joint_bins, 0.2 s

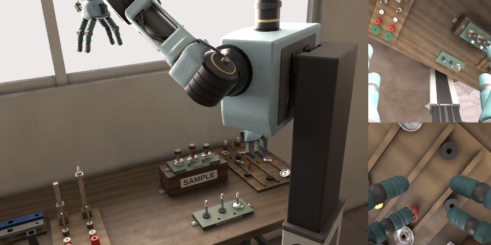R joints 49 76 -103 114 68 -63 -54, 214 -344 93, -33 -4 -94, -16 99 1, 34, tips 19 -25 109, 19 25 110, -19 25 110, -19 -25 109. L joints 131 5 -128 43 -40 101 -62, 559 114 606, 0 0 -100, 0 -100 0, 112, tips 19 66 131, 19 -66 131, -19 -66 131, -19 66 131. Torso joints 832. Base. Camera -323 847 777, 57 -73 -37, -80 -59 -5

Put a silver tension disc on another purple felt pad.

124 137 130 105 147 140 102 81 128 128 128 128 128 128 128 128 128 128 128 128 128 128 128 128 128 128 128 255 128 128 128 128 128 128 128 128 128 128 128 128 128 128 128 128
